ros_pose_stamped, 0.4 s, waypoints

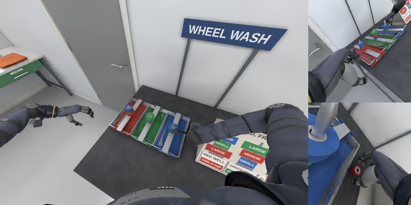R 394 -312 31, -1 -23 -97, 87 -49 11, 51, tips 15 14 125, 24 80 125, 6 80 126, -10 40 67, -22 39 60. L 504 342 167, -10 -34 -93, -50 83 -25, 60, tips 15 -9 124, 21 -84 125, 4 -84 125, -13 -84 122, -27 -86 109. Base. Head -8 50. Camera 126 -11 715, 64 -9 -77, -14 -99 0
right_pose: {position: {x: 0.3940, y: -0.3123, z: 0.0307}, orientation: {x: 0.860, y: 0.497, z: -0.062, w: 0.098}}
right_gripper: {position: 0.0513}
right_thumb: {thumb_x: 0.0148, thumb_y: 0.0138, thumb_z: 0.1246}
right_index: {index_x: 0.0238, index_y: 0.0800, index_z: 0.1255}
right_middle: {middle_x: 0.0059, middle_y: 0.0803, middle_z: 0.1257}
right_ring: {ring_x: -0.0098, ring_y: 0.0400, ring_z: 0.0665}
right_little: {little_x: -0.0215, little_y: 0.0390, little_z: 0.0602}
left_pose: {position: {x: 0.5036, y: 0.3425, z: 0.1665}, orientation: {x: 0.249, y: -0.951, z: 0.155, w: 0.095}}
left_gripper: {position: 0.0601}
left_thumb: {thumb_x: 0.0145, thumb_y: -0.0090, thumb_z: 0.1240}
left_index: {index_x: 0.0213, index_y: -0.0842, index_z: 0.1250}
left_middle: {middle_x: 0.0043, middle_y: -0.0840, middle_z: 0.1252}
left_ring: {ring_x: -0.0127, ring_y: -0.0845, ring_z: 0.1217}
left_little: {little_x: -0.0271, little_y: -0.0864, little_z: 0.1087}
base: {forward: 0.0000, left: 0.0000, turn_left: 0.000}
head: {pan: -0.138, tilt: 0.873}

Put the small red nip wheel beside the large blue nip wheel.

right_pose: {position: {x: 0.3945, y: -0.3123, z: 0.0207}, orientation: {x: 0.860, y: 0.497, z: -0.061, w: 0.098}}
right_thumb: {thumb_x: 0.0148, thumb_y: 0.0135, thumb_z: 0.1245}
right_index: {index_x: 0.0239, index_y: 0.0804, index_z: 0.1255}
right_middle: {middle_x: 0.0059, middle_y: 0.0806, middle_z: 0.1257}
right_ring: {ring_x: -0.0099, ring_y: 0.0406, ring_z: 0.0662}
right_little: {little_x: -0.0212, little_y: 0.0398, little_z: 0.0597}
left_pose: {position: {x: 0.5037, y: 0.3425, z: 0.1665}, orientation: {x: 0.249, y: -0.951, z: 0.155, w: 0.095}}
left_gripper: {position: 0.0596}
left_thumb: {thumb_x: 0.0146, thumb_y: -0.0091, thumb_z: 0.1240}
left_index: {index_x: 0.0213, index_y: -0.0843, index_z: 0.1249}
left_middle: {middle_x: 0.0044, middle_y: -0.0841, middle_z: 0.1252}
left_ring: {ring_x: -0.0126, ring_y: -0.0838, ring_z: 0.1217}
left_little: {little_x: -0.0271, little_y: -0.0856, little_z: 0.1093}
base: {forward: 0.0002, left: 0.0000, turn_left: 0.000}
